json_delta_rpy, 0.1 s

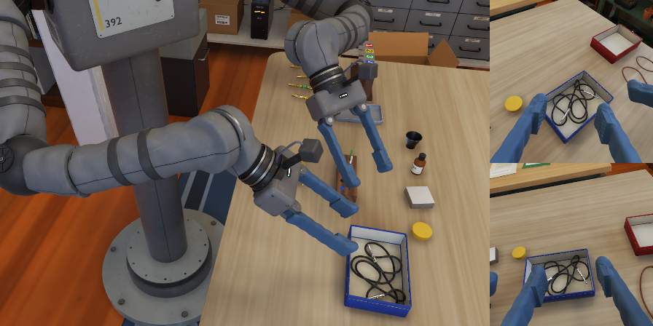R 711 76 185, 56 57 -60, 72 -70 1, 60. L 639 194 184, 78 -3 -62, -4 -100 0, 60. Camera 976 -288 742, -59 39 -70, 54 84 1

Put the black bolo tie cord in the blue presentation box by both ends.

{}
